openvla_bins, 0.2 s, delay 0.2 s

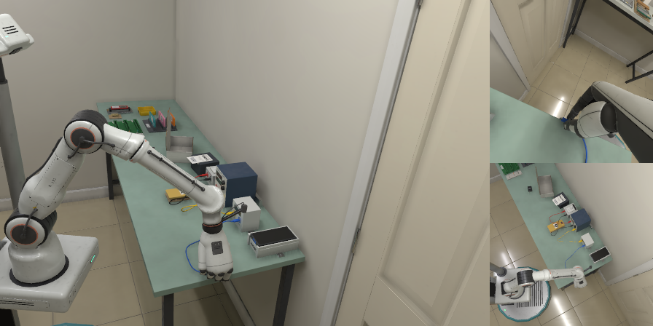R -87 377 1346, -13 61 78, 24 78 -58, 0, tips 22 64 177, 23 86 179, 10 64 89, -15 61 79, -32 60 72. Base. Camera 962, 9 -89 -44

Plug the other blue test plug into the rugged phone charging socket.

128 129 129 128 128 128 0 128 126 128 127 129 128 128 128 128 128 128 128 128 128 128 128 128 128
